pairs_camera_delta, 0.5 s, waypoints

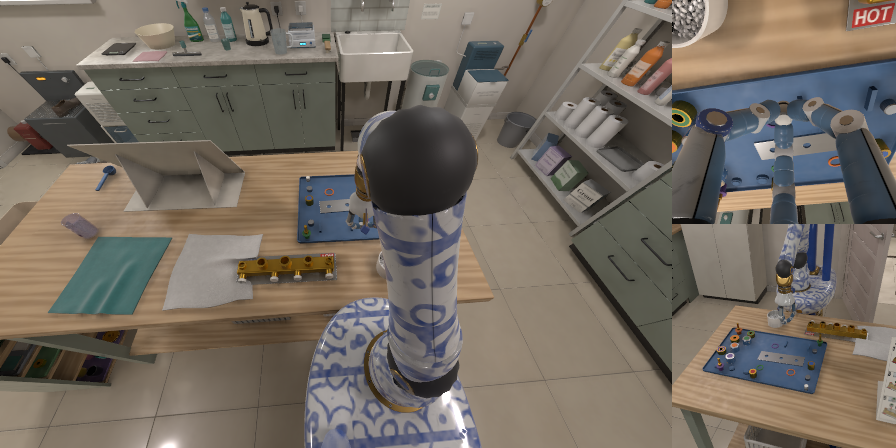R 78 -1 744, -1 53 85, -82 -49 29, 10, tips 0 -13 146, 10 6 146, -12 7 146. Base. Head -4 54. Camera 1588, 0 -59 -81

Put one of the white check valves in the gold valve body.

position x=-85 y=+69 z=-50 rotation rx=-0.5 ry=-4.6 rz=-5.9 grip=-10 thumb thumb_x=+0 thumb_y=+15 thumb_z=-8 index index_x=-19 index_y=-9 index_z=-12 middle middle_x=+19 middle_y=-11 middle_z=-12 | base forward=+0 left=+0 turn_left=+0.0
